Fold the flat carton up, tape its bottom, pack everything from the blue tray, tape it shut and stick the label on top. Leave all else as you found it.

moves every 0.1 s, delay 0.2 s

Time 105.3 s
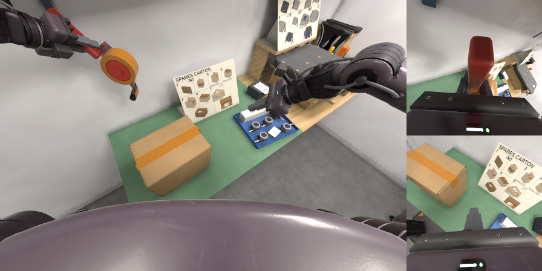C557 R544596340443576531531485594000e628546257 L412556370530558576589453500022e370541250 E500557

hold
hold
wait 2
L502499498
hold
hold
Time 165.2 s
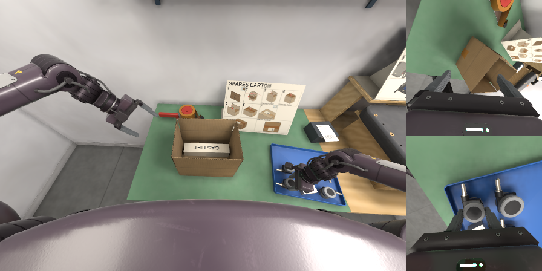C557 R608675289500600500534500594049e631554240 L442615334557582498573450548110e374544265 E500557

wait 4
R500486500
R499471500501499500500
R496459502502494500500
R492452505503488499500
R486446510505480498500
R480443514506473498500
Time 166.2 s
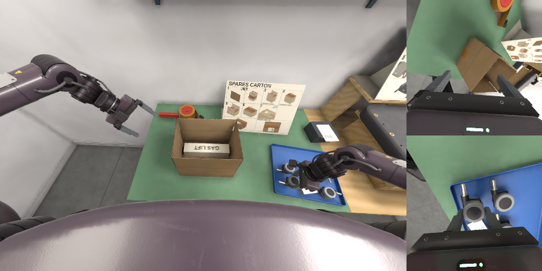C557 R607664290500600501530499595049e631553232 L442615334557582498573450548110e374544265 E500557

R472448519506469497500
R466455523506467495500
R462463526506466493500
R461468527506466493500
R460470527505467493500
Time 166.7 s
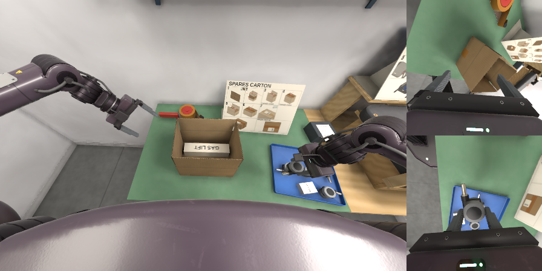C557 R595636299502599513479488597049e631552229 L442615334557582498573450548110e374544265 E500557

R459471526505467493500
R456471526506467493500
R452472525506468493500e485482553
R445478520504473494500e476472559
R440484515503479495500e466463560
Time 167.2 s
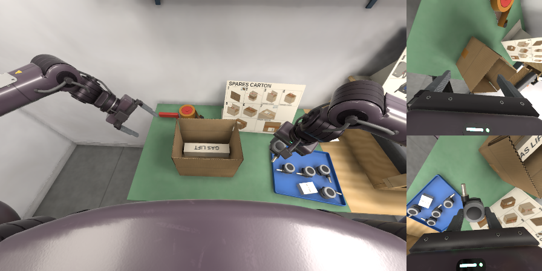C557 R572619314504597526423486563049e629548254 L442615334557582498573450548110e374544265 E500557

R437491509503484496500e454455557
R436495504503489497500e442450551
R436498502502491497500e432453544
R436499501501491497500e428464535
R436499501501491498500e430479528
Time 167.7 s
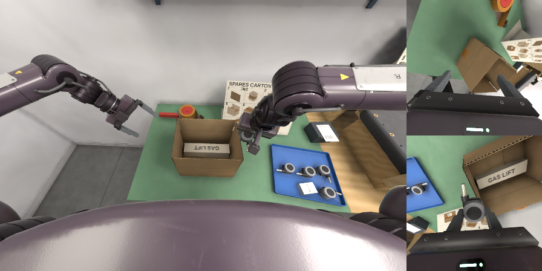C557 R539612322502594533404492528049e607526285 L442615333557582498573450548110e375544264 E500557

R437499501502492498500
R437499501502492498500
R438502500501492498500e435496508
R447517499496492498500e442501504
R459535498490494499500e457517508
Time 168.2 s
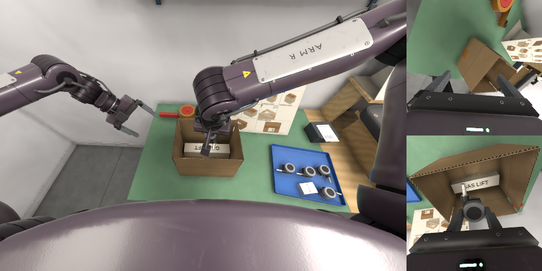C557 R504612323502593536401498513049e568515301 L442615333558582498572450548110e375544264 E500557

R478551496484497501500e479538516
R496561495481499502500e496551519
R504565495481500502500e498551515
R504564496485500501500e491547509
R501561496492500500500e487543505
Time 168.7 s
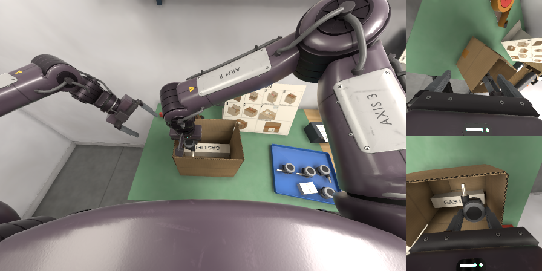C557 R485634322501599514400500504049e550528307 L443615334558582498572450548110e376544265 E500557

R500556496e486539502
R501544498e488531500
R502532499501500501500e496527499
R502524500e499526499
R502520500500500500512e499521497
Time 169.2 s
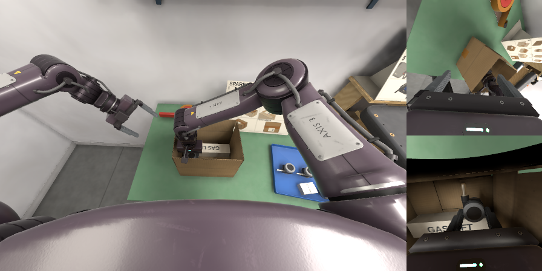C557 R485666321501600500400501504049e543550309 L442615333558582498572450548110e375544264 E500557

R502511499
hold
hold
hold
R501499499
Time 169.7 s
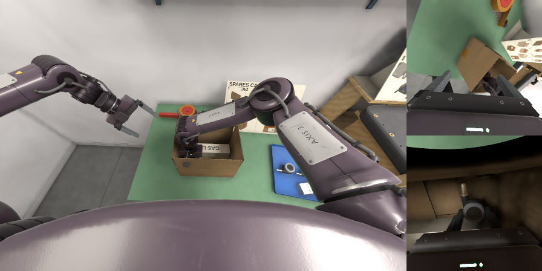C557 R485675321500600500400500504050e543559308 L442615333558582498572450548110e375544264 E500557

hold
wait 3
R502499499
hold
hold
hold
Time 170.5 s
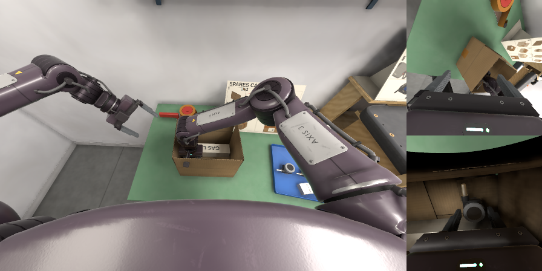C557 R486675321501600500400501504061e543559308 L442615333558582498572450548110e375544264 E500557

R501485499
R501469498
R501453498
R501442499501500501500
R501436501506500501500e512458499
R502434502512500500500
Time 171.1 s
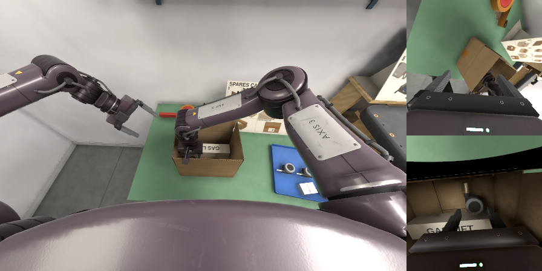C557 R486662321500600500400500504061e547551309 L442615333558582498572450548110e375544264 E500557

R504434503520500499500
R510437504524501499507
R531454502518504500500
R552475500510507501500e543479491
R564490499503508502500e556489489
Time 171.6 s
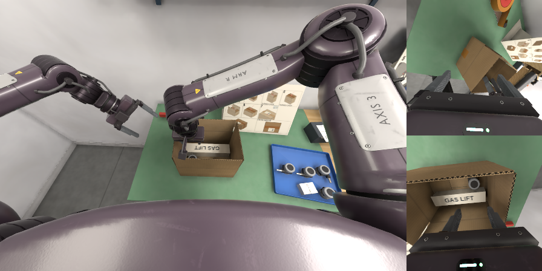C557 R488627323500596528400499504061e553527307 L442615333558582498572450548110e375544264 E500557

R568497498499508502500e564498486
R568500496498508503500e567502479
R566500495499508503500
R565499495499508502500
R566500496498508502500
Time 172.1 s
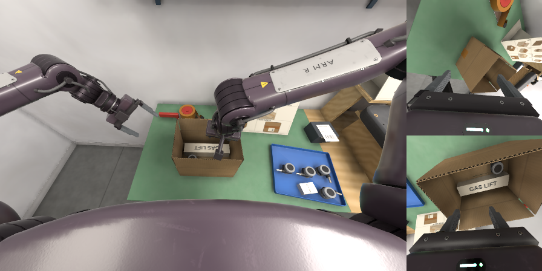C557 R520620322501594535402494518068e585521298 L442615333558582498572450548110e375544264 E500557

R567502496498510503500e560519446
R567505494497513504500
R565510492496519505500
R563515491496525506500
R558518490495530506500
